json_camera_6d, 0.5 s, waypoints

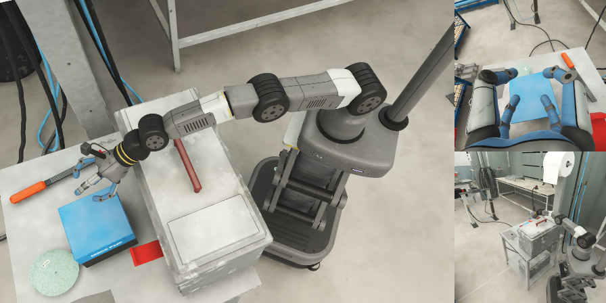R -345 85 897, -77 56 30, 17 -27 95, 57, tips 0 -35 123, 35 0 123, 0 35 123, -35 0 123. Camera 1114, 5 -49 -87
{"arm": {"position": [-0.345, 0.085, 0.897], "rotation": [-0.611, -0.784, -0.112, 0.170, -0.269, 0.948], "gripper": 0.057, "thumb": [0.000, -0.035, 0.123], "index": [0.035, 0.000, 0.123], "middle": [0.000, 0.035, 0.123], "ring": [-0.035, 0.000, 0.123]}}

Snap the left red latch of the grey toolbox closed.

{"arm": {"position": [-0.351, 0.093, 0.906], "rotation": [-0.583, -0.801, -0.132, 0.160, -0.273, 0.949], "gripper": 0.057, "thumb": [0.000, -0.035, 0.123], "index": [0.035, 0.000, 0.123], "middle": [0.000, 0.035, 0.123], "ring": [-0.035, 0.000, 0.123]}}
